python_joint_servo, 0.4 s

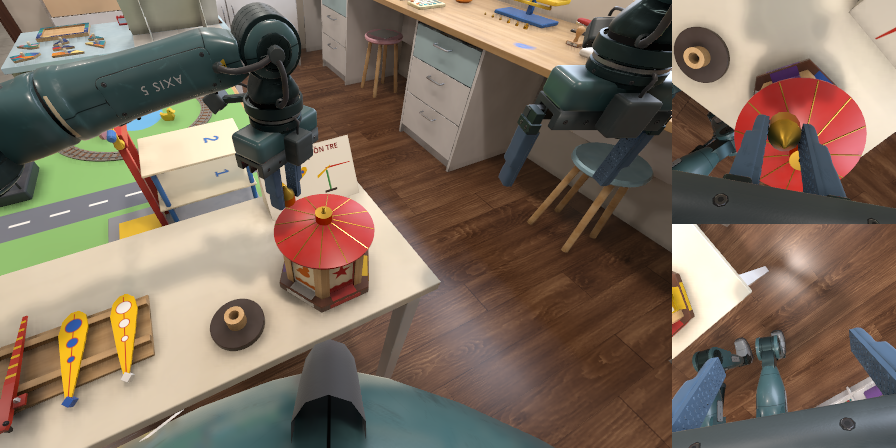R joints 106 60 -89 108 -77 102 -131, 419 -278 1013, 0 1 -100, 0 -100 -1, 110. L joints 88 23 -81 90 -91 99 122, 475 69 936, -1 1 -100, 82 -58 -2, 27. Torso joints 331. Base. Camera 109 -1 1259, 68 -1 -73, -2 -100 0
right.servo_j([1.857, 1.055, -1.550, 1.892, -1.346, 1.773, -2.278])
right.gripper.move(0.110)
left.servo_j([1.543, 0.401, -1.415, 1.574, -1.590, 1.730, 2.124])
left.gripper.move(0.027)
torso.move(0.331)
base.move(0.000, 0.000, 0.000)

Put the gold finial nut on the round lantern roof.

right.servo_j([1.855, 1.056, -1.551, 1.895, -1.348, 1.769, -2.277])
left.servo_j([1.539, 0.242, -1.416, 1.479, -1.611, 1.721, 2.443])
left.gripper.move(0.019)
torso.move(0.333)
